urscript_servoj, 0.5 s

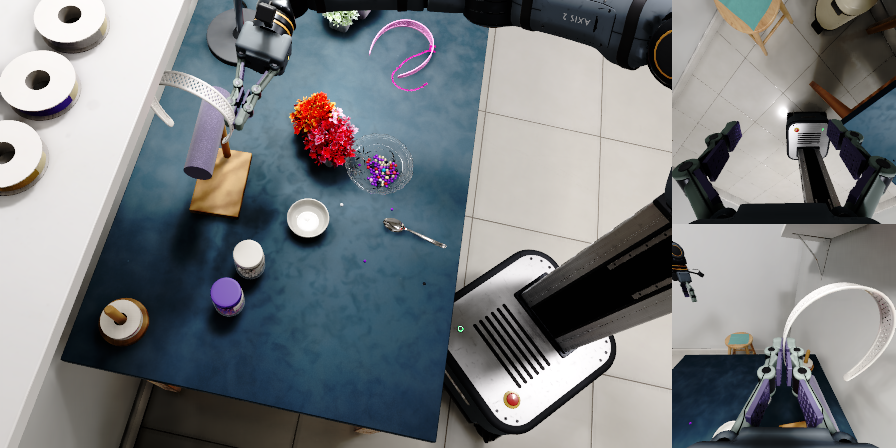R joints 10 62 49 147 -73 -102, 544 -548 345, 78 62 -14, 63 -78 7, 2. L joints 50 0 52 0 -102 0, 641 216 213, 0 0 -100, 0 -100 0, 106. Torso joints 803. Camera 727 -102 1097, -26 -27 -93, -83 55 8
servoj([0.1752, 1.0907, 0.8637, 2.5645, -1.2776, -1.7721]) # right
rq_move(250) # right
servoj([0.8665, 0.0009, 0.9128, 0.0000, -1.7781, -0.0010]) # left
rq_move(0) # left
set_torso([0.803])

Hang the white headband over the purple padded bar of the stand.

servoj([0.1843, 1.0795, 0.8510, 2.5531, -1.2831, -1.7792]) # right
rq_move(254) # right
servoj([0.8667, 0.0014, 0.9005, 0.0001, -1.7660, -0.0014]) # left
set_torso([0.749])
